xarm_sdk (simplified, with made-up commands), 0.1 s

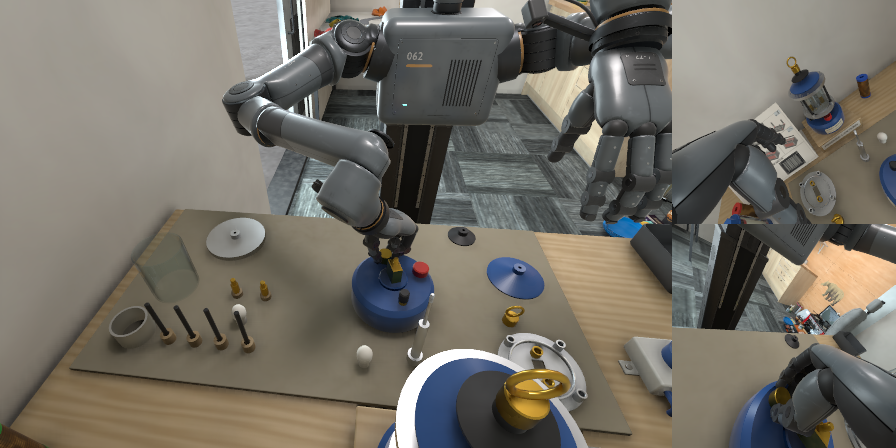R 498 -123 88, 1 -1 -100, -60 80 -1, 18, tips 16 29 123, 25 64 124, 6 62 124, -13 41 57. L 601 79 339, 0 0 -100, -100 0 0, 96, tips 17 13 122, 29 -106 123, 6 -107 125, -18 -107 121. Base. Camera 952 -176 562, -75 -7 -66, -8 100 -2
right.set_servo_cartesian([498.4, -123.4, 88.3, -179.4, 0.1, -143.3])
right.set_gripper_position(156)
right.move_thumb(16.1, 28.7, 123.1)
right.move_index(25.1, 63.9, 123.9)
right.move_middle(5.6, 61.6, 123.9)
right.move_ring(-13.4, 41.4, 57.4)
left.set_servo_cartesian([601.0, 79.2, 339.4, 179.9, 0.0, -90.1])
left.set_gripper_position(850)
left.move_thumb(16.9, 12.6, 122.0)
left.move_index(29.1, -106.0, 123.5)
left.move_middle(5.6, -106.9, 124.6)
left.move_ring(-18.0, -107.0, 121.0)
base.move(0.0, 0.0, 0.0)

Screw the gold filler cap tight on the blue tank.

right.set_servo_cartesian([497.4, -124.2, 87.2, -179.9, 0.4, -166.8])
right.set_gripper_position(23)
right.move_thumb(21.2, 62.4, 108.2)
right.move_index(24.1, 46.9, 117.9)
right.move_middle(5.6, 45.4, 115.9)
right.move_ring(-13.4, 42.2, 56.9)
left.set_servo_cartesian([601.1, 79.5, 339.3, 180.0, 0.0, -90.0])
